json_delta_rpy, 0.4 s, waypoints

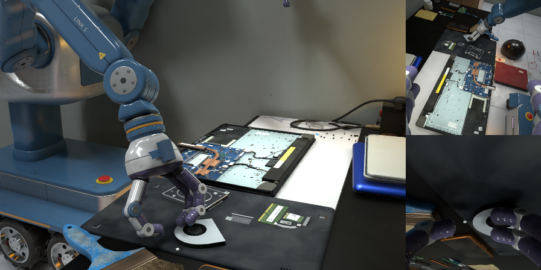R 666 -481 22, 42 -24 -88, 37 93 -8, 37, tips 0 -28 129, 12 26 131, -12 26 131. L 614 52 365, 9 -82 -57, -98 -18 11, 126, tips 0 75 145, 12 -74 147, -12 -74 147. Camera 936 -958 349, -40 86 -31, 91 42 -1

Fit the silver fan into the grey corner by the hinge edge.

{"right": {"position": {"x": -42.7, "y": -1.2, "z": -0.7}, "rotation": {"roll": 0.8, "pitch": 2.5, "yaw": 0.2}, "thumb": {"thumb_x": 0.0, "thumb_y": -0.8, "thumb_z": 0.0}, "index": {"index_x": 0.0, "index_y": -0.2, "index_z": 0.4}, "middle": {"middle_x": 0.0, "middle_y": 0.7, "middle_z": -0.2}}, "left": {"position": {"x": 0.2, "y": -0.3, "z": -0.2}, "rotation": {"roll": 0.0, "pitch": -0.1, "yaw": 0.1}}}
